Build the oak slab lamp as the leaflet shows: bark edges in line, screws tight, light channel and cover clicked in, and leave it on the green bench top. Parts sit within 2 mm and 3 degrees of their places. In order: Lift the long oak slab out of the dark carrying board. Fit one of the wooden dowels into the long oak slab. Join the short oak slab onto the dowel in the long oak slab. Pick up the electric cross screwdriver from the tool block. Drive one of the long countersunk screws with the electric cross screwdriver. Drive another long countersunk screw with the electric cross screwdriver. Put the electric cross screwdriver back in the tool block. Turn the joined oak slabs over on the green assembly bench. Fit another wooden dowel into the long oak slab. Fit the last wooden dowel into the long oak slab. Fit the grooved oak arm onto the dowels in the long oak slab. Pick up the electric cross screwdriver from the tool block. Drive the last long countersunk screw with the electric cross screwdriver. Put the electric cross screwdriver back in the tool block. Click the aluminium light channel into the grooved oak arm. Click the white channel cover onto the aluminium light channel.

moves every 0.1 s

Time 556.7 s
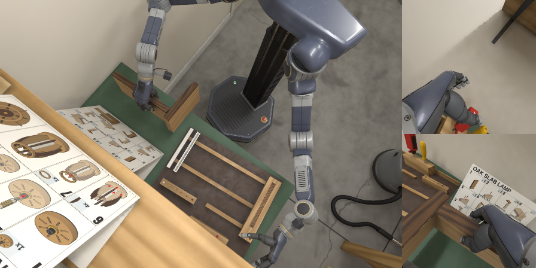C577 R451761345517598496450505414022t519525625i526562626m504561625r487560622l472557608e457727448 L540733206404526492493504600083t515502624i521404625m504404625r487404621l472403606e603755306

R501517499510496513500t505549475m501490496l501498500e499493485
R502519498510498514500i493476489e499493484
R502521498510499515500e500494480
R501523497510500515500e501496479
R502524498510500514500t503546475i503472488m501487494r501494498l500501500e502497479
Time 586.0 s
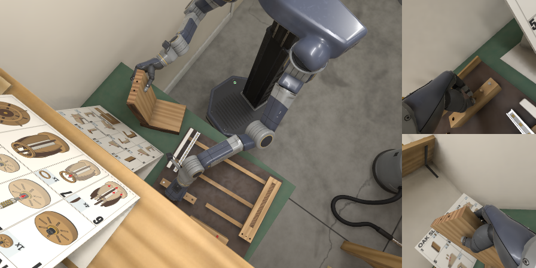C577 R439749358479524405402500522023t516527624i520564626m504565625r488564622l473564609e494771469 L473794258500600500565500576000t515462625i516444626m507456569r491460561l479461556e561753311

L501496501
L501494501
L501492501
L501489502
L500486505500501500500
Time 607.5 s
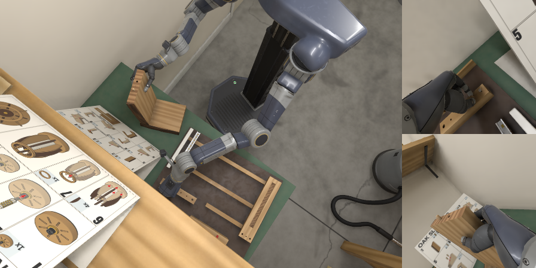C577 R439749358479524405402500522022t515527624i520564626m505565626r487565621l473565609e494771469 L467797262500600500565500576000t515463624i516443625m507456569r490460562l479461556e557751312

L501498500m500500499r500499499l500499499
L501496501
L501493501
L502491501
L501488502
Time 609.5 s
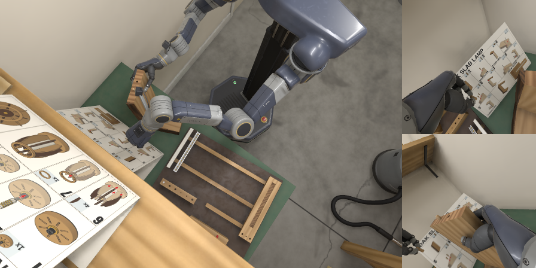C577 R439749358479524405402500522022t516527624i522564626m504564625r487565621l473564609e494771469 L443738308498599511584496554000t515463624i516443625m507456569r490459561l478460555e536728316

L478461533503508498500
L480463535502506498500
L484466539500502498500
L490470543499499498500
L498475546497496499500t502496499i500503500
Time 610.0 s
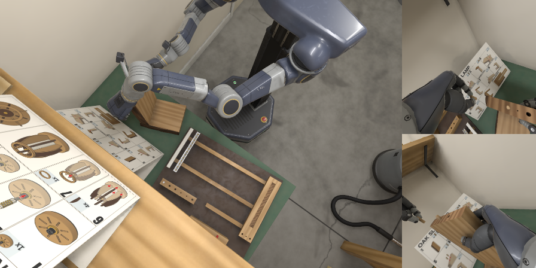C577 R439749358479524405402500522022t516527624i522564626m504564625r487565621l473564609e494771469 L434720330503599513586491550000t515463624i516443625m507456569r490459561l478460555e523708330

L504480549495492500500
L510485550494489501500e491492521
L514490548494487501500t501495499i501505499
L514498540494488501500
L512506530495491500500
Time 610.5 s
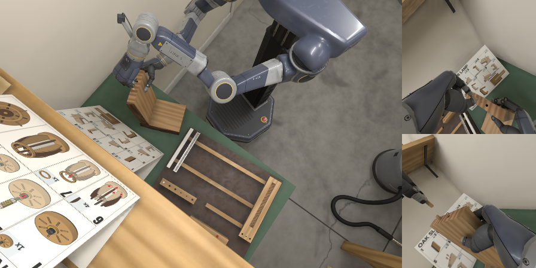C577 R439749359479524405402500522022t516527624i522564626m504564625r487565621l473564609e494771469 L438715352500600503575498566000t517462625i516443626m507456568r490459561l478460555e519705341

R501499500 L509512518497494500500
L506515509499497500500
L503513503
L502511500
L502507500t499496498i500505498
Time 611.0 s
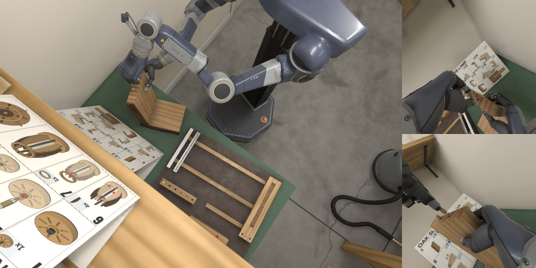C577 R439749358479524405402500522022t516527624i522564626m504564625r487565621l473564609e494771469 L440722358500600500572500570000t517462625i516443626m507456568r490459561l478460555e518710343

L502504500
hold
hold
hold
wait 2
L502500499
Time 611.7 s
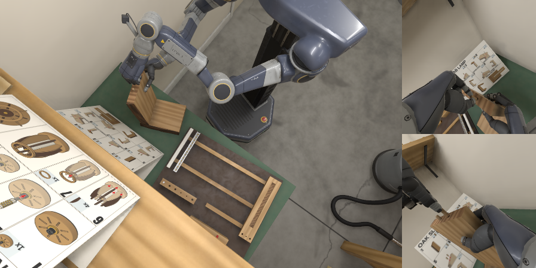C577 R439749358479524405402500522022t516527624i522564626m504564625r487565621l473564609e494771469 L440723358500600500572500570000t516463624i516444625m507456568r490459561l478460555e518711343

hold
L502499499
hold
hold
Ri498484495l502498500 L502500500499500500500
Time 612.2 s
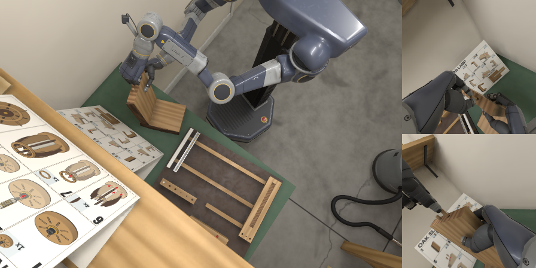C577 R439749358479524405402500522022t516527624i522564626m504564625r487565621l473564609e494771469 L440723357500600500572500570000t516463624i516444625m507456568r490459561l478460555e518711343

L502501500498500501500
L501502501497500501500
L501502500
L501501500499499500500
Rt503529490l500499499
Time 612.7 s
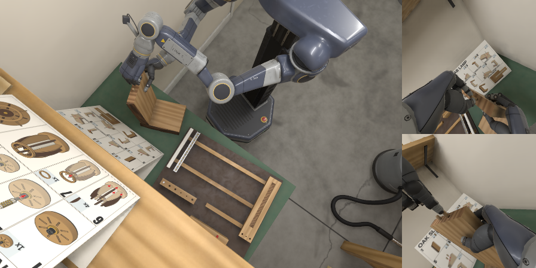C577 R439749358479524405402500522022t515527624i521564626m504564625r487564621l474564609e494771469 L440724357500600496571503570000t516463624i516444625m507456568r490459561l478460555e518712343

hold
hold
L502500500500501501500
Rl499500500 L502501500
L502502500499500501500
L502503500499500502500
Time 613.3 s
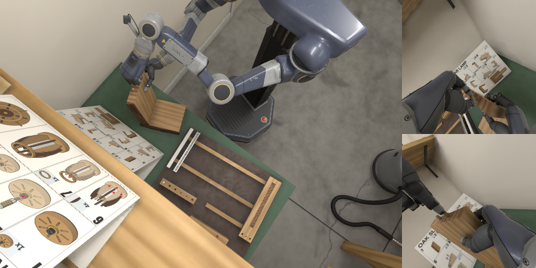C577 R439749358479524405402500522022t515526624i521563626m504564625r487564621l473565609e494771469 L440725357498600496571504570000t516463624i516444625m507456568r490459561l478460555e519713343

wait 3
Lt500498499i500502499
Lt500499500i500501500
Lt500501500i500498500
Lt500503500i500497500
Lt500504500i499496500
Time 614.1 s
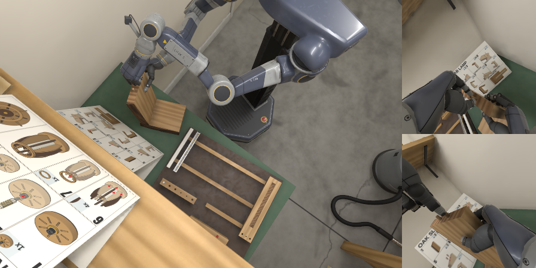C577 R439749358479524405402500522022t515527624i521564626m504564625r487564621l473565609e494771469 L440725357497600495572505570000t515464624i516442625m507456568r490459561l478460555e519714342

hold
Li499497500m500500502r500500502l500500502
Lt500501500i500498500l500501503
Lt500501500r500500503
Lm499500502l501501503
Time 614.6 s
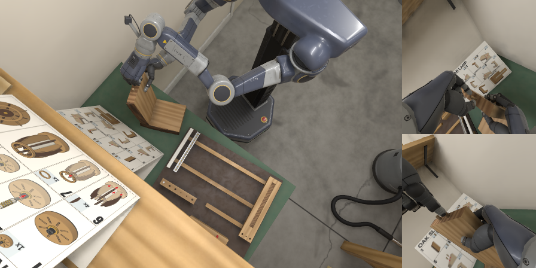C577 R439749358479524405402500522022t515527624i521564626m504564625r487564621l473565609e494771469 L440725357497600495572505570005t515468624i516438625m507456570r490459563l478460558e519714342

L502497499r500500502
L502493499m500500502r500500502
L502489500499500502500m500500502
L503488501498500506500m500500502
L504490501496499510500
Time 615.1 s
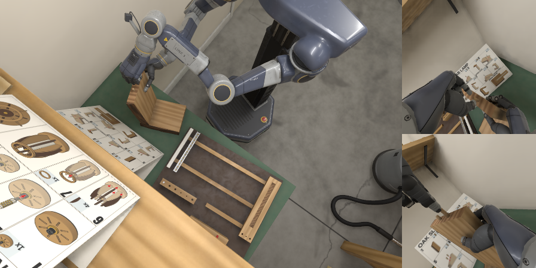C577 R439749359479524405402500522022t516526624i521564626m504564625r487564621l473565609e494771469 L440721357493600494571509570006t515468624i516438626m506456573r490459566l479461560e519713342

L505493501494499514500
L505495501493499515500
L505497500494499513500
L504498501496500508500e504505491
hold
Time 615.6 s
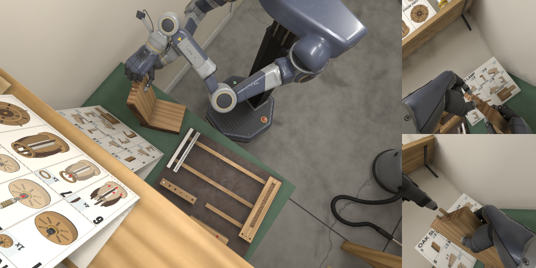C577 R439749358479524405402500522022t516527624i521564626m504564625r487564621l473565609e494771469 L440719358471594483566532568006t515468624i516438626m506456574r490459566l479461560e521719336

L501499500500500501500
hold
hold
Lt504499500i500497500m500500501
Lt527487497i499475501m499498517r500501507l500500501
L502499500t545469484i502447493m498473545r498493532l500500514
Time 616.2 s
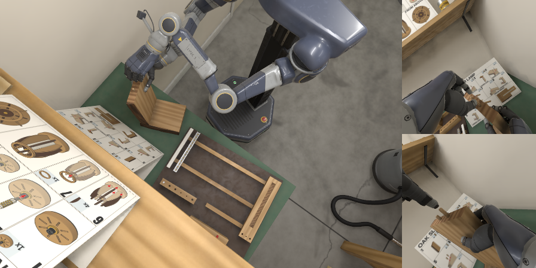C577 R439749358479524405402500522022t515527624i521564626m504564625r487564621l473565609e494771469 L440719358471594483565533568007t523466625i515432626m506457578r490460567l479461560e521719336

Lt545453469i505433479m497422545r494453553l492480539
Lt521445458i509447474m499401515r491408534l481438538
Lt498455462i509472481m500417482r493408503l480419510
Lt487473478i506490491r499444482l485439489
Lt491492495i502501501m501488490r501482487l496480489
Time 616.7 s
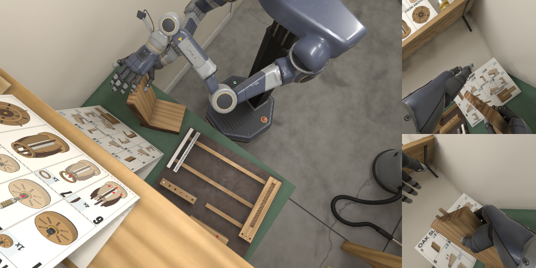C577 R439749358479524405402500522022t515527624i521564626m504564625r487564621l473565609e494771469 L440719358471594483565533568029t561399576i525361602m504350605r482364607l459386593e521719336

Lt497506506i495520516m500519514r501504503l499497497
Lt495521512i491552527m499568521r502544517l502517510
Lt485535511i492579520m501600490r505587498l512557507
Lt472544502i496566508m502581459r507587461l518573483
Lt472538494m504541451r506552446l515557459
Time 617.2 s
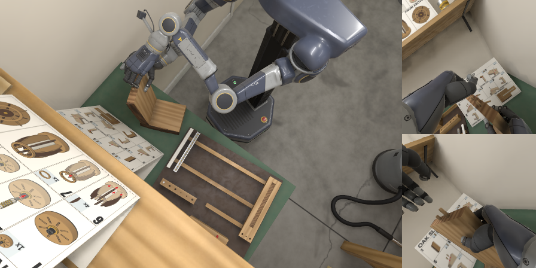C577 R439749358479524405402500522022t516527624i521564626m504564625r487564621l473565609e494771469 L440719358471594483565533568000t543430588i516435628m505447602r487446604l467439599e521719336

Lt480523494i501513498l510521464
Lt490511496i501505499l504503482
Lt496505498i501504499l501500495
L502501500t498503499i501505499l500501497
L502503501i500503499
